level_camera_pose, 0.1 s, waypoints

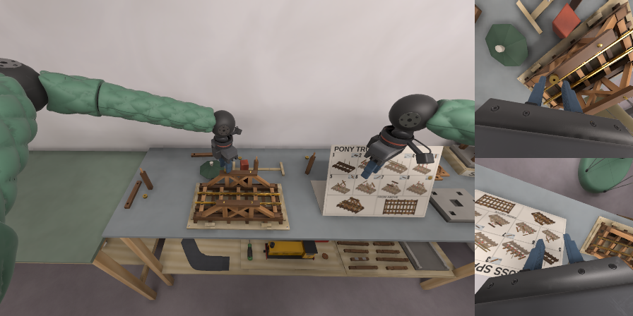R 421 440 401, 0 100 0, -87 0 -50, 38. L -51 555 533, 0 100 0, 61 -1 -79, 32. Base. Head 1 43. Camera 1600, 0 69 73, 100 0 0
R605610350500600500413500450038 L487639383500600500561499421032 B500500500 E500500

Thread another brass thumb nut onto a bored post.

R592612363500600500423500436038 L478626381500600500570500429032 E499500
